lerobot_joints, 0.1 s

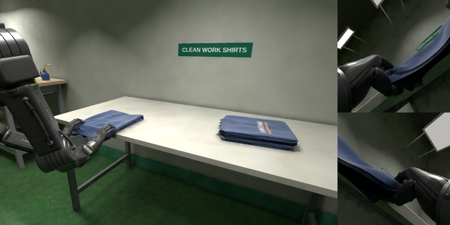R joints 9 11 -50 65 -117 -68 135, 520 -97 2, 96 -10 -26, 25 -2 97, 26, tips 14 26 103, 18 61 105, 3 68 104, -11 68 102, -23 69 92. L joints 9 16 -51 63 -121 -68 145, 516 123 -4, 98 0 -21, -21 0 -98, 43, tips 12 -12 104, 17 -68 105, 4 -68 105, -11 -68 102, -23 -70 92. Torso joints 752. Base. Camera -163 -782 408, 85 43 -30, 45 -89 1
{"right_j1.pos": 8.8, "right_j2.pos": 11.2, "right_j3.pos": -49.8, "right_j4.pos": 64.6, "right_j5.pos": -116.6, "right_j6.pos": -67.7, "right_j7.pos": 134.7, "right_grip.pos": 32, "right_thumb_x.pos": 13.9, "right_thumb_y.pos": 25.7, "right_thumb_z.pos": 102.6, "right_index_x.pos": 17.8, "right_index_y.pos": 61.3, "right_index_z.pos": 104.6, "right_middle_x.pos": 3.3, "right_middle_y.pos": 67.7, "right_middle_z.pos": 104.4, "right_ring_x.pos": -10.5, "right_ring_y.pos": 67.9, "right_ring_z.pos": 102.4, "right_little_x.pos": -23.1, "right_little_y.pos": 69.0, "right_little_z.pos": 91.8, "left_j1.pos": 9.1, "left_j2.pos": 16.1, "left_j3.pos": -50.6, "left_j4.pos": 62.7, "left_j5.pos": -121.5, "left_j6.pos": -68.2, "left_j7.pos": 144.9, "left_grip.pos": 54, "left_thumb_x.pos": 12.5, "left_thumb_y.pos": -12.3, "left_thumb_z.pos": 104.2, "left_index_x.pos": 17.4, "left_index_y.pos": -67.8, "left_index_z.pos": 105.1, "left_middle_x.pos": 3.6, "left_middle_y.pos": -68.3, "left_middle_z.pos": 104.8, "left_ring_x.pos": -10.5, "left_ring_y.pos": -68.4, "left_ring_z.pos": 102.2, "left_little_x.pos": -23.3, "left_little_y.pos": -70.4, "left_little_z.pos": 92.0, "t1.pos": 752.3, "forward.pos": 0.0, "left.pos": 0.0, "turn_left.pos": 0.0}

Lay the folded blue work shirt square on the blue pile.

{"right_j1.pos": 8.5, "right_j2.pos": 11.4, "right_j3.pos": -49.7, "right_j4.pos": 65.2, "right_j5.pos": -116.6, "right_j6.pos": -67.6, "right_j7.pos": 134.4, "right_grip.pos": 21, "right_thumb_x.pos": 13.9, "right_thumb_y.pos": 27.7, "right_thumb_z.pos": 102.6, "right_index_x.pos": 17.8, "right_index_y.pos": 56.3, "right_index_z.pos": 104.6, "right_middle_x.pos": 3.3, "right_middle_y.pos": 60.4, "right_middle_z.pos": 104.9, "right_ring_x.pos": -10.5, "right_ring_y.pos": 57.9, "right_ring_z.pos": 102.4, "right_little_x.pos": -23.1, "right_little_y.pos": 60.3, "right_little_z.pos": 91.8, "left_j1.pos": 8.9, "left_j2.pos": 16.4, "left_j3.pos": -50.5, "left_j4.pos": 63.9, "left_j5.pos": -121.3, "left_j6.pos": -67.8, "left_j7.pos": 144.3, "left_grip.pos": 50, "left_thumb_x.pos": 12.5, "left_thumb_y.pos": -13.3, "left_thumb_z.pos": 104.2, "left_index_x.pos": 17.4, "left_index_y.pos": -64.8, "left_index_z.pos": 105.1, "left_middle_x.pos": 2.8, "left_middle_y.pos": -67.0, "left_middle_z.pos": 104.8, "left_ring_x.pos": -10.5, "left_ring_y.pos": -65.4, "left_ring_z.pos": 102.3, "left_little_x.pos": -22.5, "left_little_y.pos": -69.0, "left_little_z.pos": 91.9, "t1.pos": 752.3, "forward.pos": 0.0, "left.pos": 0.0, "turn_left.pos": 0.0}
